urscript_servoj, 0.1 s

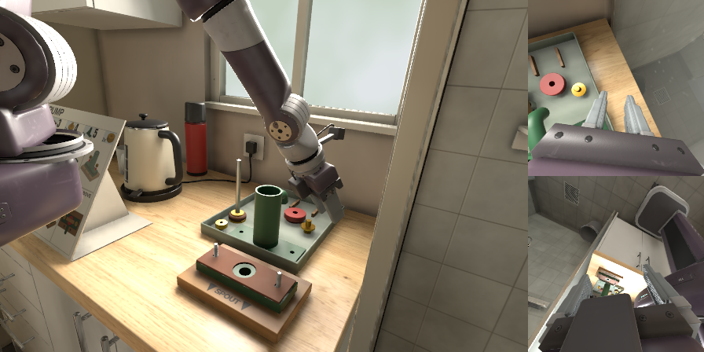R joints 4 9 -9 134 34 51 27, 342 -111 324, 3 43 -90, -80 -53 -28, 94. L joints 50 1 86 57 -46 6 -127, 353 558 117, 29 45 -84, 84 -54 0, 32. Torso joints 859. Base. Camera 493 44 375, -47 81 -35, 85 52 6
servoj([0.0734, 0.1484, -0.1581, 2.3470, 0.5885, 0.8981, 0.4680]) # right
rq_move(0) # right
servoj([0.8669, 0.0154, 1.5002, 0.9947, -0.8092, 0.0973, -2.2238]) # left
rq_move(168) # left
set_torso([0.859])
set_base([0.000, 0.000, 0.0000])

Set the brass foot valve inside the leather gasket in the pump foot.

servoj([0.0724, 0.1493, -0.1602, 2.3463, 0.5885, 0.8995, 0.4695]) # right
servoj([0.8090, 0.0375, 1.5650, 0.8396, -0.9265, 0.3251, -1.8043]) # left
set_base([0.000, 0.000, -0.0002])
